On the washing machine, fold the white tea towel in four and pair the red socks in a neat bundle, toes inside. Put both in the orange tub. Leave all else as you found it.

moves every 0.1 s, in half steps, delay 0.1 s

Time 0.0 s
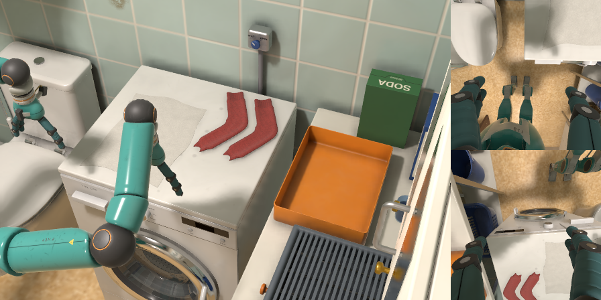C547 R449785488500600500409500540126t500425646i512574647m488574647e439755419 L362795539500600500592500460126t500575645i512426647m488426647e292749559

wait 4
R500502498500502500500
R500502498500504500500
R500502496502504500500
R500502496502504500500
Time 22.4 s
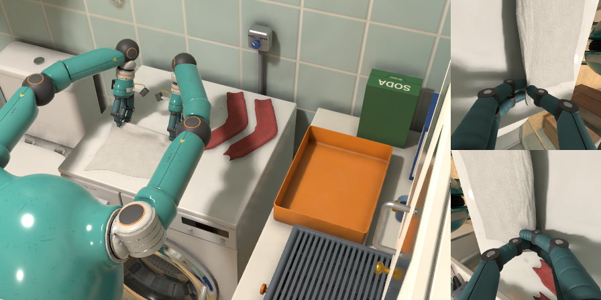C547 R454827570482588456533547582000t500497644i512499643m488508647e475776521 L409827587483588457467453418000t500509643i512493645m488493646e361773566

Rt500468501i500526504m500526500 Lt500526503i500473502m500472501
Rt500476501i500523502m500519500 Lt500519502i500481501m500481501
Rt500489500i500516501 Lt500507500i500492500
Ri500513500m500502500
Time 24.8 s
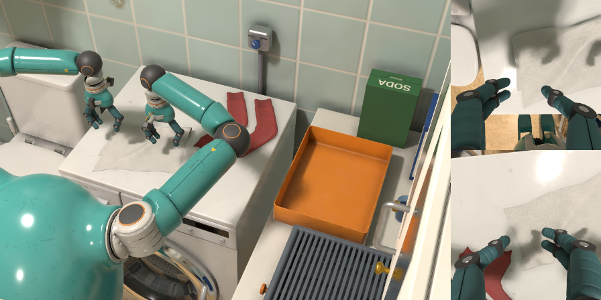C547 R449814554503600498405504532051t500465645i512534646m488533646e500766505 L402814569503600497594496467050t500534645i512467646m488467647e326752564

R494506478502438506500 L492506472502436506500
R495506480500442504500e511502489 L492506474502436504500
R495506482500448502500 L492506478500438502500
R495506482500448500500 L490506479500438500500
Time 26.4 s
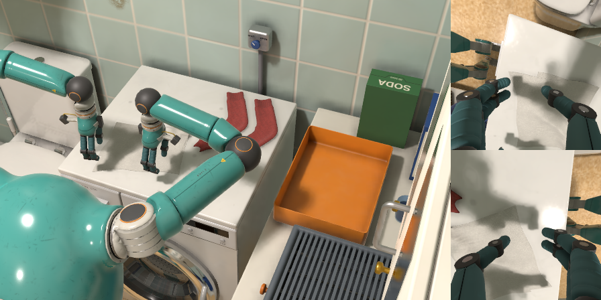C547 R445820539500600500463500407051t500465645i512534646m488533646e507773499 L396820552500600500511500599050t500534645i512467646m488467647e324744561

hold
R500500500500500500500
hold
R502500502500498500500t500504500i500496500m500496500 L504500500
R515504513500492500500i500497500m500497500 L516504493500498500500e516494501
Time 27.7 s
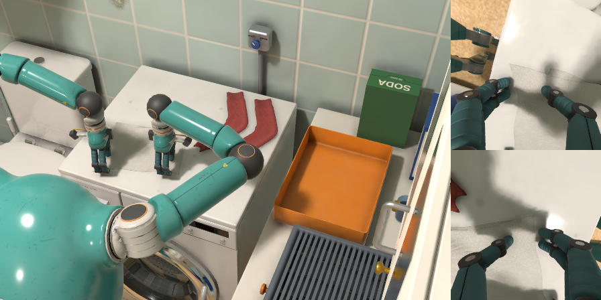C547 R451831544500600500477500403041t500471645i512528646m488528647e509778498 L402832549500600500505500600050t500534645i512467646m488467647e333748564

hold
R500506500
hold
Rt500503500i500496500m500496500 Lt500497501i500504500m500504500
Rt500504500i500495500m500495500 L500508500t500496501i500505500m500505500
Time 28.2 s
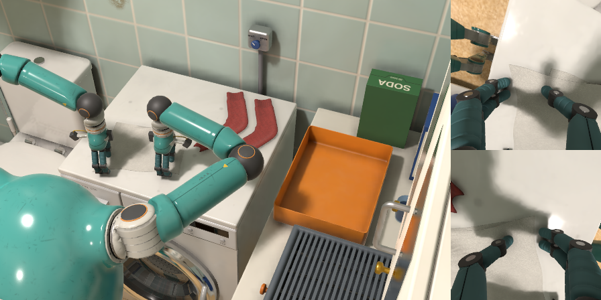C547 R451831544500600501477501403041t500471645i512529646m488529646e509779497 L402832549501600501505499600050t500534645i512467646m488467647e333748564

R500508500t500504500 Lm500505500
Rt500504500i500495500m500495500 Lt500495500i500505500m500505500
Rt500504500 Lt500495500i500505500m500505500
Rt500504500i500496500m500496500 Lt500495500i500505500m500505500
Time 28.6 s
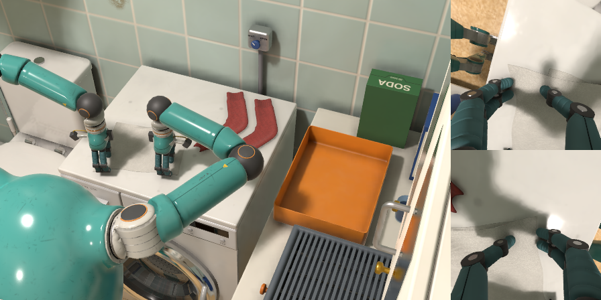C547 R451831544500600501477501403032t500475645i512524646m488524646e509779497 L402832549501600501504499600041t500531645i512473646m488473647e333748564

Rt500504500i500496500m500496500 Lt500495500i500505500m500505500
Rt500504500i500496500m500496500 Lt500501500i500505500m500505500
Rt500504500i500496500m500496500 Lt500501500i500505500m500505500
Ri500496500m500496500 Li500505500m500505500
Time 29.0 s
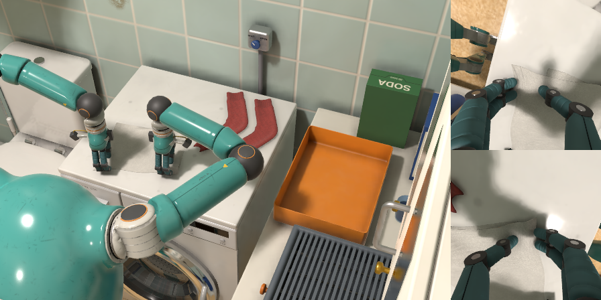C547 R451831544500600501477501403024t500479645i512520646m488521646e509779497 L402832549501600501505499600034t500530645i512478647m488479647e333748564

Rt500503500i500496500m500496500 Li500505500m500505500
Rt500503500i500496500m500496500 Li500505500m500505500
Ri500496500m500496500 Li500505500m500505500
Rt500503501i500496501m500496501 Li500505500m500505500
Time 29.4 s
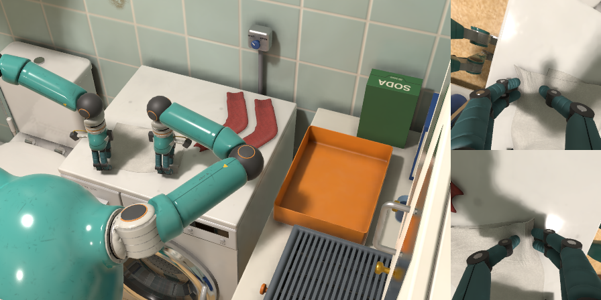C547 R451831544500600501477501403017t500483645i512516646m488518646e509779497 L402832549501600501505499600028t500530645i512484647m488485647e333748564

Rt500503501i500496501m500496501 Li500505500m500505500
Rt500504501i500495500m500495500 Li500505500m500505500
R502510502t500505500i500494499m500494499 Li500505500m500505500
Rt500505500i500494500m500494500 L498510498i500505500m500505500
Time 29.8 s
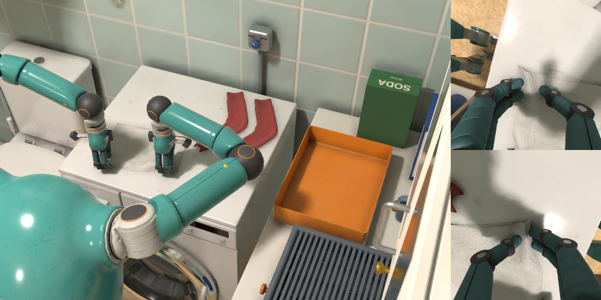C547 R451831544500600501477501403010t500486646i512511647m488515647e509779497 L402832549501600501505499600023t500530645i512489647m488490647e333748564

Rt500505500i500495500m500494500 Li500505500m500506500
Rt500499500i500495500m500494500 Li500505500m500506500
R500512500i500494500m500493500 L498510500t500501501i500505500m500506500
Ri500493499m500493499 Li500505500
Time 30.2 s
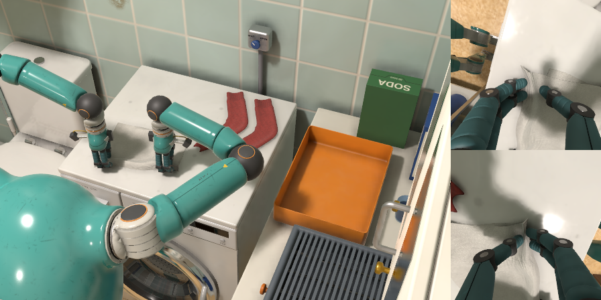C547 R451831544500600501477501403005t500487646i512507647m488511647e509779497 L402832549501600501505499600017t500531645i512496647m488497647e333748564

Ri500493499m500493499 Lt500494499i500504498m500505498
Rm500493499 Lt500481495i500512493m500513493
Rt500501500i500498499m500493499 Lt500470489i500519488m500520487
Rt500501500m500493499 Lt500472488i500519489m500519488
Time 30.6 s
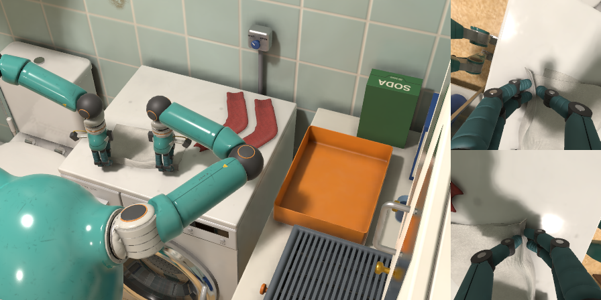C547 R451831544500600501477501403003t500485646i512504647m488507647e509779498 L402833549501600501505499600000t500521643i512503643m488505644e333749564

R502512502t500507497i500493497m500494497 Li500518490
Rt500518491i500484492m500485492
Rt500528484i500476486m500478487
Rt500529483i500475485m500477486
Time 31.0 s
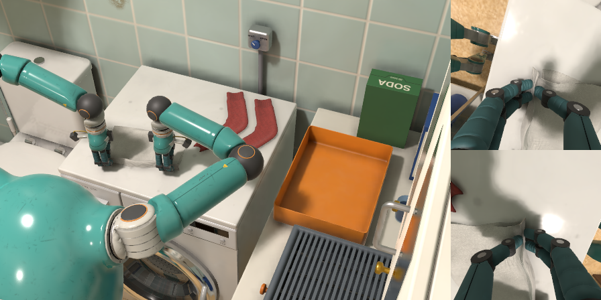C547 R451831544500600501477501403000t500487644i512503646m488504646e509779498 L402833549501600501505499600000t500521643i512504643m488505644e333749564

Ri500475486m500477487
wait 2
R502494504 L498488504
R503478508 L499472510
R503464514 L503458516
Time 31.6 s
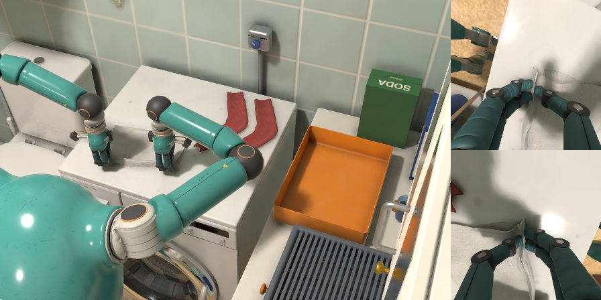C547 R451831544500600500477500403000t500487644i512503647m488504646e509779498 L402832549501600500505500600000t500521643i512504643m488505644e333748564

R503458516 L503452518
R503454520 L506452526
R504454526 L509454535
R502466524 L508464533
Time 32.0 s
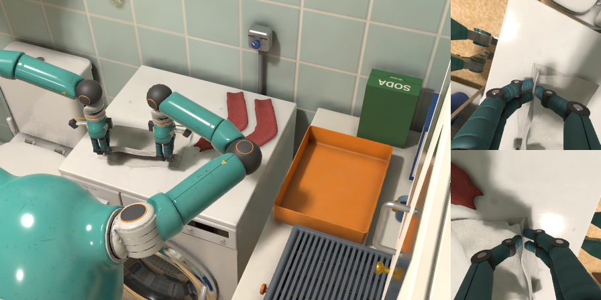C547 R451822548500600500477500403000t500487644i512503647m488504646e507775499 L403822553501600500505500600000t500521643i512505643m488505644e330745562

R501474518 L508474524
R501486508 L503488512
hold
hold
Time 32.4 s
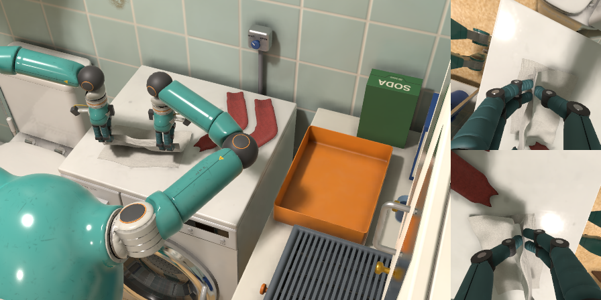C547 R452816552500600500477500403000t500487644i512503647m488504646e505772501 L404816558501600500505500600000t500521643i512505643m488505644e330744562

hold
hold
R506488522502502498500 L504490522504504502500e504494498
R511474545506506498500e485480513 L507478546506506502500e506488496
R515460567510510497500e475470520 L511468567510510499500
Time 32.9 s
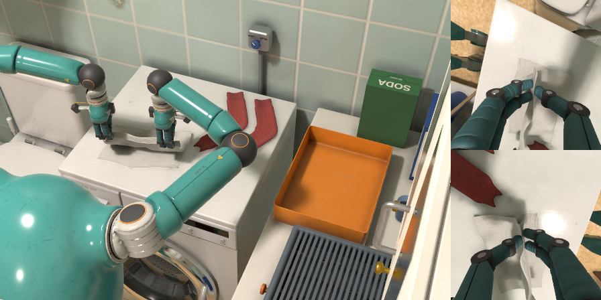C547 R453815555501600501476501403000t500487644i512503647m488504646e505771502 L405815562500600502506498600000t500521643i512505643m488505644e331743562

R518452581512512495500 L512462581512512499500
R518458583512510495500 L512466585512512499500
R516470577512508497500 L512476581512508499500
R515484575512506497500 L513486575512504499500
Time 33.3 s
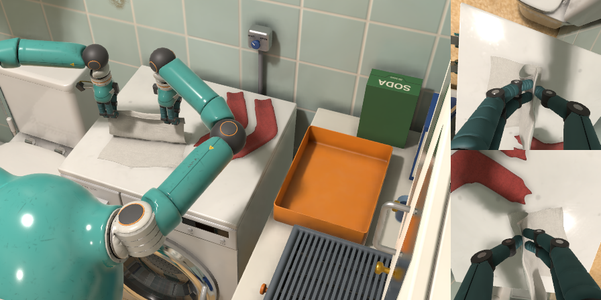C547 R456806571503600509469509405000t500487644i512503647m488504646e498766507 L407808579501600509514491599000t500521643i512505643m488505644e333742561

R513496567510502495500 L513496567510502499500
R507514538508500495500 L507512542508500499500t500475489
R500530504 L501526508
R496540468502500500500 L496534474i500517489
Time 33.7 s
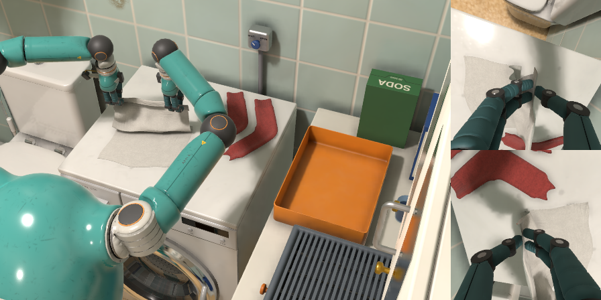C547 R458806582506599514468516407000t500487644i512503647m488504646e492765512 L409808590502599515515485598000t500521643i512504644m488505644e336744562

R492544444498500502500 L491536453
R490544439e538520473 L488536445498500500500i500518489
R490544443496500502500e532516476 L488538447494500500500e492502501
R493540452494500502500 L491536457494500500500
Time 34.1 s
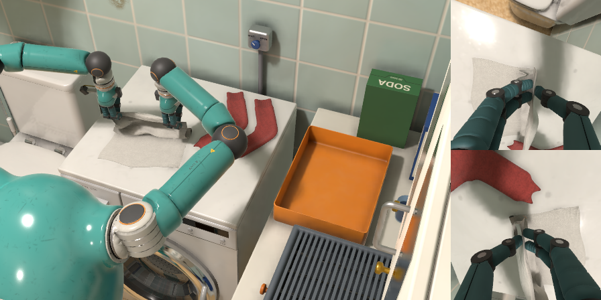C547 R456816572505599514468515407000t500487644i512503647m488504646e499770507 L407816581502599515516485598000t500520643i512504644m488505644e333745563

R495536460494500502500 L493532464494500500500
R495538464492500503500 L494536466494500500500
R496536468 L494534468494500500500
R496534470494500500500 L494532472494500500500
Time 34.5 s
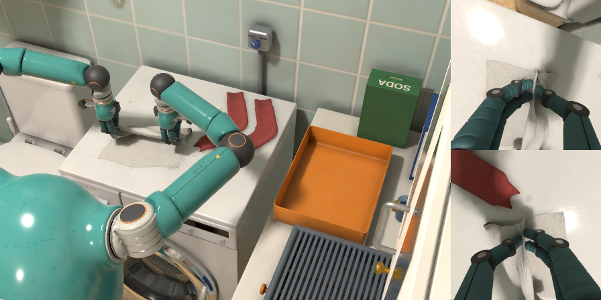C547 R455825562503599509467510406000t500487644i512503647m488504646e504775503 L406824572501599510516490598000t500521643i512505644m488505644e332748564

R496528474494500502500 L494528476494500502500
R497516486 L495518486
R500506496498500500500 L498508494498500500500
hold
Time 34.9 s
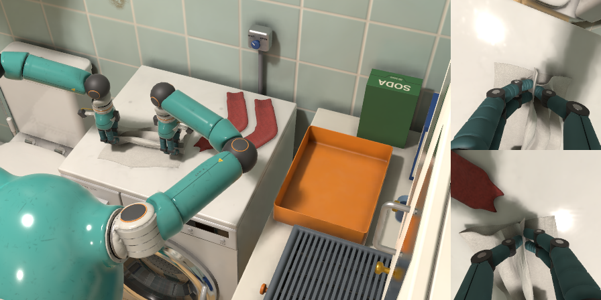C547 R454829559502600507467507406000t500487644i512503647m488504646e505777502 L405828568501600507516493598000t500521643i512505644m488505644e333749564

hold
R503482516502500500500 L503482514502500500500
R506462534504500500500 L504462528504500500500
R510444551506502498500 L507444542506498500500
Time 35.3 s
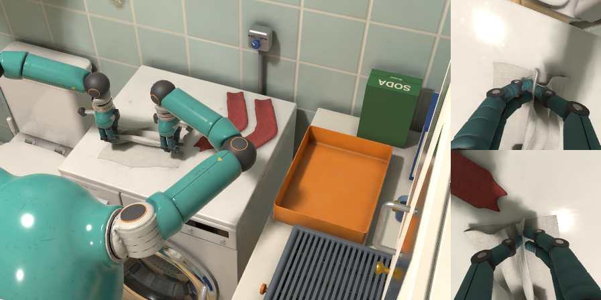C547 R454826561503600507467508406000t500487644i512503647m488504646e504776502 L405826570501600508516492598000t500521643i512505644m488505644e333749564

R510436561506502498500 L508436550506498498500
R513436571510500495500 L510436561508500497500
R514446579512500495500 L513446571512500497500e510482493
R516462589518500493500 L516462581518500499500e518486495
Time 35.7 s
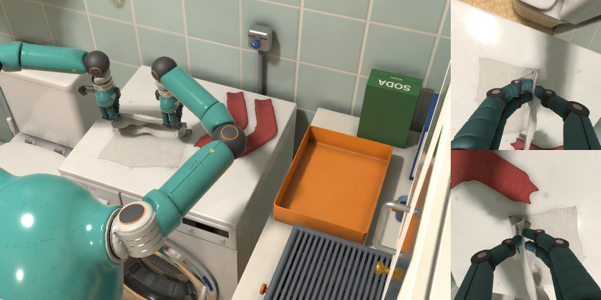C547 R457813575505599513467514406000t500487644i512503647m488504646e498770507 L407813582502599513515487598000t500521643i512505644m488505644e332745563

R519476597524500492500e462482525 L517476591524500496500e520494499
R519492597525500490500e464492523 L517492593526500496500
R517502595525500490500e463498521 L517502591526500496500
R516518581522500492500e468514522 L514516577522500496500
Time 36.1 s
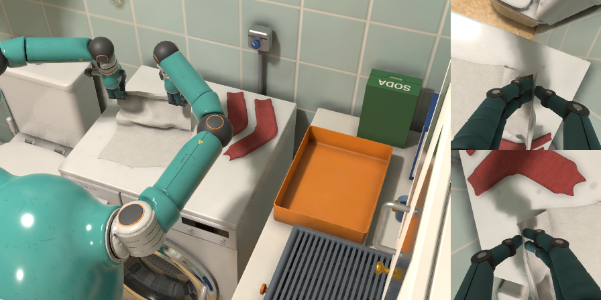C547 R461809598511595529468531410000t500487644i512503647m488504646e487767515 L411809604505595531514469594000t500520643i512504644m488505644e338745563

R515522571518500495500e469516518 L513524567518500497500
R513532563516500495500 L510532561516500497500
R512532559516500495500 L510532557516500497500
R510534551512500495500 L507534548514500497500
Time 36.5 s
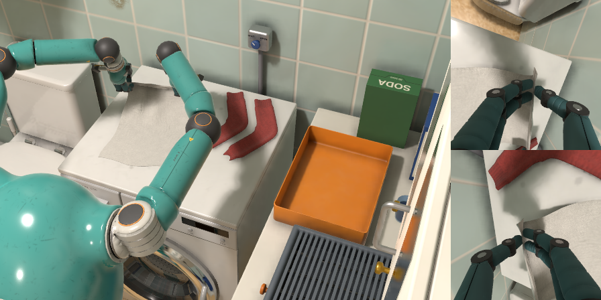C547 R463813611514591539470541414000t500487644i512503647m488504646e482769518 L413813616506591541514459590000t500520643i512504644m488504644e341748564

R509526541510500495500 L507526536510500499500
R504516522508500497500 L503516520506500500500
hold
R502500500
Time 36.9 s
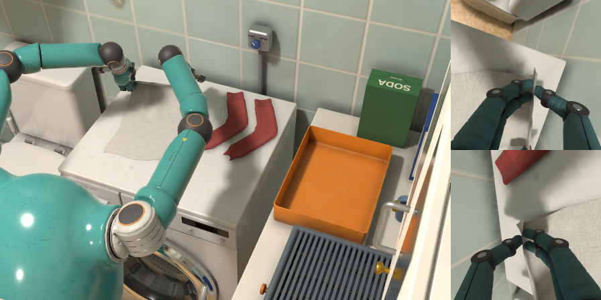C547 R465818618516588544470547417000t500487644i512502647m488504646e476773521 L415818623507588546514453587000t500520643i512504644m488504644e344752565

hold
hold
hold
R501486484490500503500 L499486484490498501500
R502468468478500508500 L498470468478498504500
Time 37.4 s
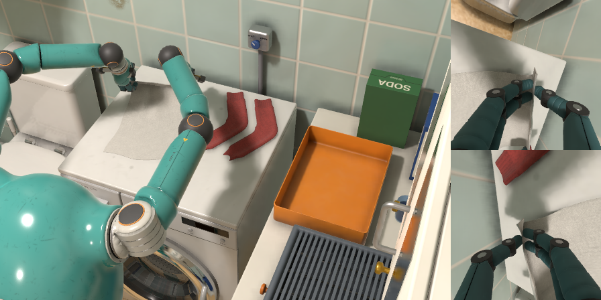C547 R465818617515589544470546416000t500487644i512502647m488504646e476773521 L415818622507589546514454588000t500520643i512504644m488504644e344752565

R501452454471500510500 L497458454470500504500
R498452446467500510500 L496456446466500504500
R496456438469500510500 L494460440468500506500
R493464432473500510500 L491470434472500506500
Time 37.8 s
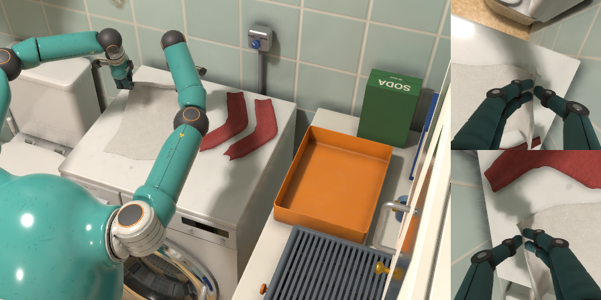C547 R464807605508597522468523408000t500487644i512503647m488504646e474765521 L414808610504597523514477596000t500520643i512504644m488504644e345748564

R493482426478500508500 L491486428478500504500
R489500425486500505500e564502471 L487500427484500503500
R489518427490500503500 L487514429
R489526431 L487524435496500500500e474492498
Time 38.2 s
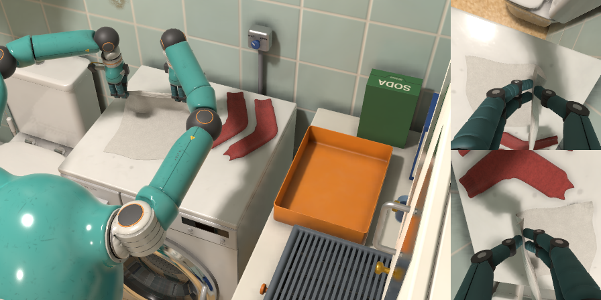C547 R462807590504599511468512406000t500487644i512503647m488504646e486766515 L412808594502599512515488598000t500520643i512505644m488505644e340746563

R489534437 L488534443
R490540443 L490538447
R493542454 L491538459
R495538462496502502500 L494536468498500500500
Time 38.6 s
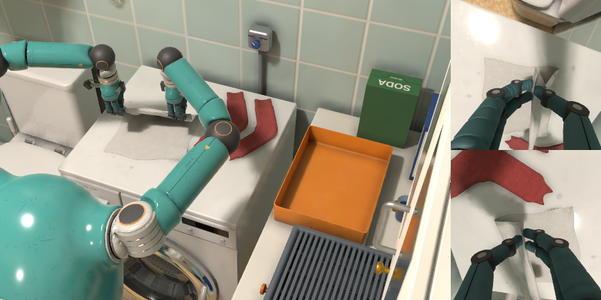C547 R460814578504599511468511406000t500487644i512503647m488504646e496771510 L410815583502599511515489598000t500520643i512505644m488505644e336746563

R496538468 L494536474496500500500
R494538474496500502500 L494534476
R496538476 L495534480496500500500
R496538476496500500500 L497534482
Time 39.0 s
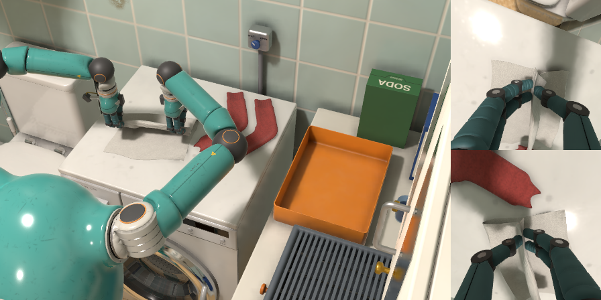C547 R458821573503600509467509406000t500487644i512503647m488504646e499774507 L409822578502600509515491598000t500520643i512505644m488505644e335748564

R496536478 L497534484
R497530482498500502500 L497528486498500500500
R499518490498500502500 L497516492
L500506496
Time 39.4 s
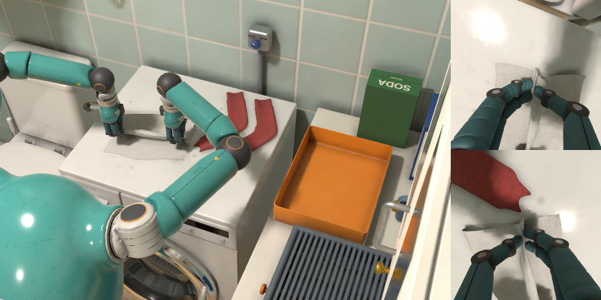C547 R458828568502600507467507406000t500487644i512503647m488504646e501779505 L408828575502600507515493599000t500520643i512505644m488505644e335751565

L500500500
hold
Rt500528484i500476486m500478487 Li500517489
Rt500517491i500488492m500489493 Lt500483494i500505495m500505495
Rt500496499i500512499m500511499 Lt500500501i500481502m500481502
Rt500480501i500528500m500527500 Lt500512502i500471502m500465502
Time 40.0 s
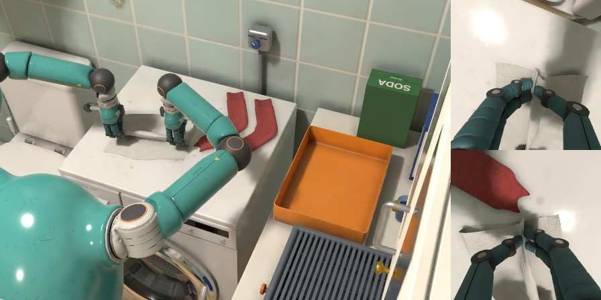C547 R458828568502600507467507406000t500487644i512503647m488505646e501779505 L408828575502600507515493599000t500520643i512504644m488504644e335752565

Rt500476502i500529500m500528501 Lt500517502i500466502m500467502
Rt500482502i500521501m500520501 Lt500513502m500477501
Rt500493500m500508500 Li500488500m500490500
Ri500503500 Li500496500
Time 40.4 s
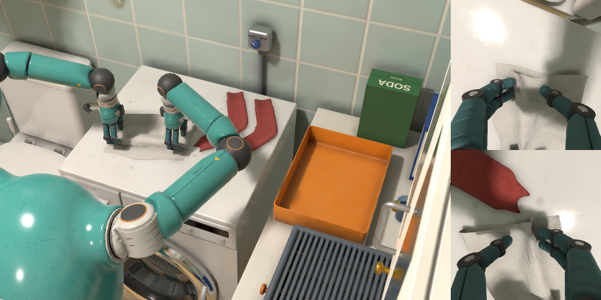C547 R458828568502600507467507406048t500466646i512532647m488532646e501779505 L408828575502600507515493599047t500533645i512469646m488469646e335752565

R498498500 L500498500m500499500
R498486498 L500486498
R498470496500502500500 L498470498498502502500
R494460496496510500500 L494458500494510502500e495478492
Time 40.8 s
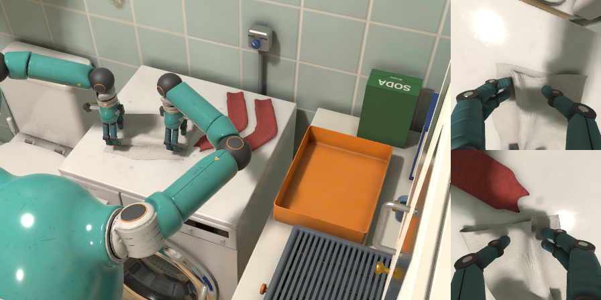C547 R458826568502600506467507406050t500466645i512533647m488533646e501778505 L408826574501600507515493599050t500534646i512467646m488467646e334750565

R492456501492518503500 L492456501492518503500
R490462503490520505500 L490462503492520503500
R492472503492518503500 L492472503492516503500
R496484502496510500500 L496484500494510502500
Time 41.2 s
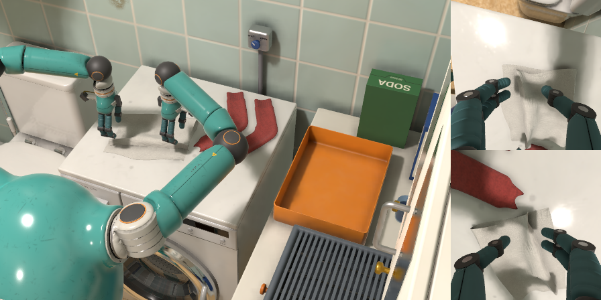C547 R456819568501600502457502410050t500466645i512533647m488533646e499774507 L406818575500600502526498597050t500534646i512467646m488467646e333747564

L500494500
hold
hold
R504514504500486500500t500498500i500502500m500502500e504500496 L504518500500490500500t500502500i500498500m500498500
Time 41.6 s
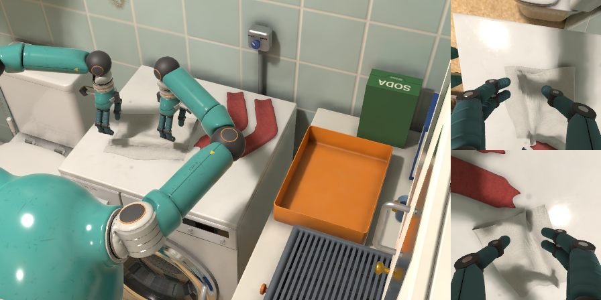C547 R456817568500600500453500412050t500466645i512533647m488533646e497773508 L406816575499600500530501595050t500534646i512467646m488467646e333747564

R508530505500472502500 L508534501500478498500
R513540507500462502500 L510544501500472498500
R513540507500460500500 L510544501500472500500
R508534505500474500500 L508538499502480500500
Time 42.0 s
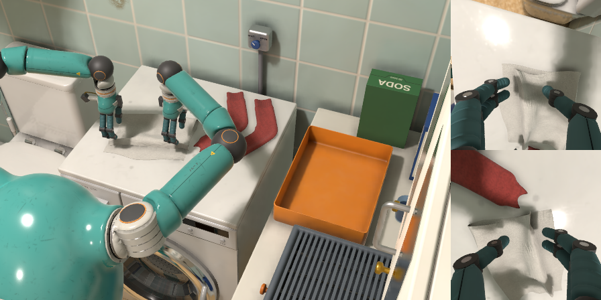C547 R457822569500600500469500405053t500464645i512534646m488534646e498775508 L407822575500600500517500599053t500536646i512466646m488466646e335749564

R504528504500490500500 L504530500
R500526502 L500528500500498500500
R500524500 L500524500
R500516500 L500514500
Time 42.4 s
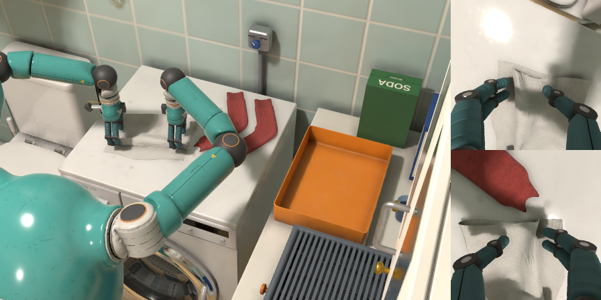C547 R458828570500600500481500402053t500464645i512535646m488535646e498779508 L408830575500600500508500600053t500536646i512466646m488465646e337752565

L500504500
hold
hold
Rt500505500i500495500m500495500 L500502500t500495499i500504500m500505500
R500502500 Lt500495499
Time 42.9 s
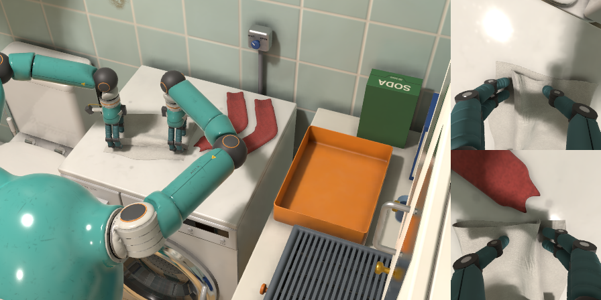C547 R458830570500600500481500402053t500464645i512535646m488534646e499780508 L408831575500600500508500600053t500536646i512466646m488465646e337753566

Ri500495500m500495500 Lt500495500i500505500m500505500
R500500500t500504500i500495500m500495500 L500498500t500496500i500504500m500505500
R500498500t500504500i500495500m500495500 Lt500496500i500504500m500505500
Rt500504500i500495500m500495500 Lt500496500i500504500m500505500
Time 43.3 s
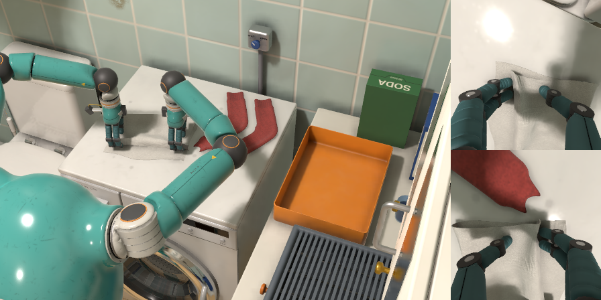C547 R458831570500600500481500402040t500470645i512527647m488527646e499780508 L408831575500600500508500600040t500529645i512472646m488473646e337753566

Rt500504500i500495500m500496500 Lt500496500i500504500m500505500
Rt500504500i500495500m500496500 Lt500496500i500504500m500505500
Rt500504500i500495500m500496500 Lt500496500i500504500m500505500
Rt500504500i500495500m500496500 Lt500496500i500504500m500505500
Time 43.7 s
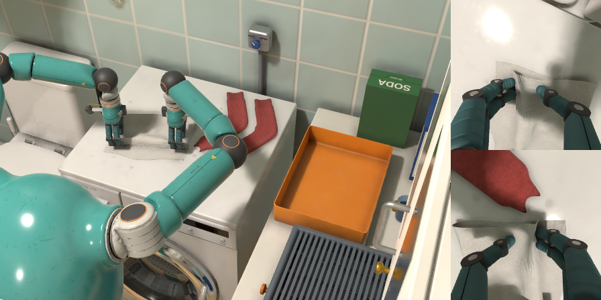C547 R458830570500600500481500402030t500475645i512522647m488522646e499780508 L408831575500600500508500600030t500524645i512476646m488478646e337753566

Rt500504500i500495500m500496500 Lt500496500i500504500m500505500
Rt500504500i500495500m500496500 Lt500496500i500504500m500505500
Rt500504500i500495500m500496500 Lt500496500i500504500m500505500
Rt500504500i500495500m500496500 Lt500496500i500504500m500505500
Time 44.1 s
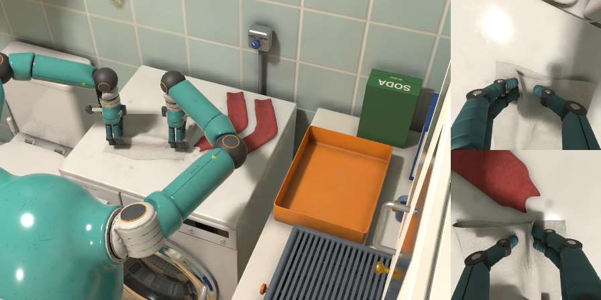C547 R458830570500600500481500402021t500480645i512517647m488518646e499780508 L408831575500600500508500600021t500520645i512480646m488483646e337753566

Rt500504500i500495500m500496500 Lt500496500i500504500m500505500
Rt500504500i500495500m500496500 L500502500t500496500i500504500m500505500
Rt500504500i500495500m500496500 Lt500496500i500504500m500505500
Rt500504500i500495500m500496500 Lt500496500i500504500m500505500
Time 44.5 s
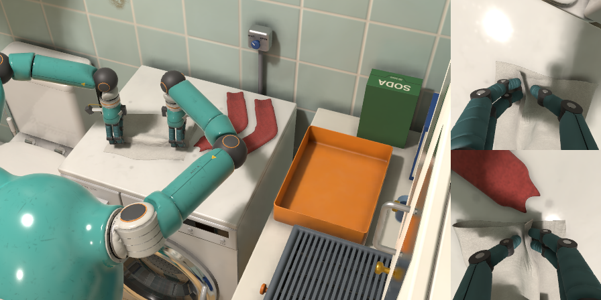C547 R458830570500600500481500402010t500485645i512510647m488513646e499780508 L408832575500600500508500600010t500515645i512485646m488490647e337754566

Rt500504500i500495500m500496500 Lt500496500i500504500m500505500
Rt500504500i500495500m500495500 Lt500496500i500504500m500505500
Rt500504500i500495500m500495500 Lt500496500i500504500m500505500
Rt500504500i500494499m500495500 Lt500496500i500504500m500505500
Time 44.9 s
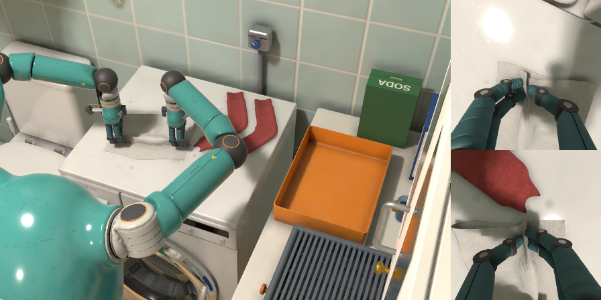C547 R458830570500600500481500402001t500489645i512506647m488509647e499780508 L408832575500600500508500600002t500511645i512489647m488494647e337754566

Rt500505500i500494499m500495500 Lt500495500i500505500m500506499
R500502500t500501500m500494500 Lt500499500i500506500m500505499
Rm500493499 Li500507499m500503498
Rt500508497i500492497m500493497 Li500508499
Rt500521490i500484491m500486492 Li500508499
